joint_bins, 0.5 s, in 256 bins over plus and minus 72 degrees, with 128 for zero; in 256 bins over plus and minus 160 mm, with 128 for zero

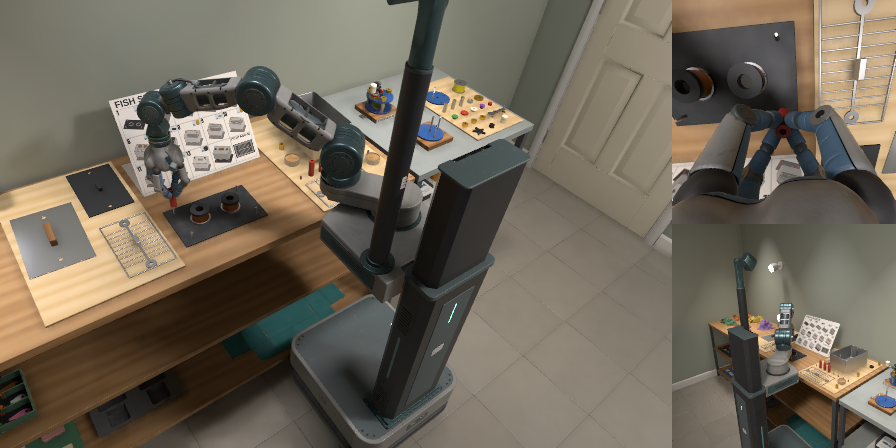R joints -38 -7 51 64 -11 69 16, 504 473 100, -9 0 -100, 76 64 -7, 13, tips 0 -16 157, 15 0 156, 0 16 157, -18 0 157. Torso joints 594. Base. Camera -636 827 1063, 55 -48 -68, -59 -80 9

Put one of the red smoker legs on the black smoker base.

129 124 126 134 138 122 122 0 128 128 128 128 128 128 128 128 128 128 128 128 128 128 128 128
